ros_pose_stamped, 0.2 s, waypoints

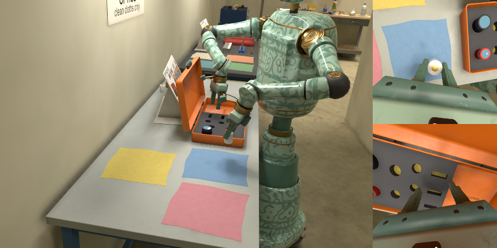R 354 -67 102, 9 2 -100, 7 -100 -2, 68. L 422 332 126, 24 -24 -94, -69 -73 1, 33. Base. Camera 901 1540 726, -22 -89 -40, -97 22 5
right_pose: {position: {x: 0.3544, y: -0.0666, z: 0.1025}, orientation: {x: -0.998, y: -0.032, z: -0.044, w: 0.009}}
right_gripper: {position: 0.0681}
left_pose: {position: {x: 0.4220, y: 0.3323, z: 0.1261}, orientation: {x: 0.915, y: -0.364, z: 0.161, w: 0.069}}
left_gripper: {position: 0.0330}
base: {forward: 0.0000, left: 0.0000, turn_left: 0.000}

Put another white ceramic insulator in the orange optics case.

right_pose: {position: {x: 0.2932, y: -0.1963, z: 0.1019}, orientation: {x: -0.998, y: 0.065, z: -0.009, w: 0.002}}
left_pose: {position: {x: 0.4222, y: 0.3321, z: 0.1263}, orientation: {x: 0.915, y: -0.364, z: 0.161, w: 0.068}}
left_gripper: {position: 0.0005}
base: {forward: 0.0000, left: -0.0005, turn_left: 0.001}
